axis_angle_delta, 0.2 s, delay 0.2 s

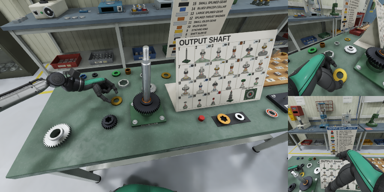R 502 -258 461, 0 61 -79, 100 0 0, 96, tips 15 -12 123, 21 106 124, 4 106 125, -13 107 122, -28 104 102. L 526 211 37, -16 -59 -79, -97 26 0, 30, tips 15 -16 124, 15 -78 125, 6 -44 74, -10 -40 66, -21 -39 60. Base. Camera 192 10 431, 66 9 -75, 11 -99 -3

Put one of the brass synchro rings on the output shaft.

right position: 0.0 0.0 0.0; thumb: 0.0 0.0 0.0
left position: -0.2 -0.9 -1.7; rotation: -0.97 -0.20 0.15 0.3; gripper: 3.1; thumb: 0.0 0.1 0.0; index: 0.0 0.0 0.0; middle: 0.0 0.0 -0.1; ring: 0.0 0.0 -0.1; little: 0.0 0.0 0.0
base: 0.0 0.0 0.0
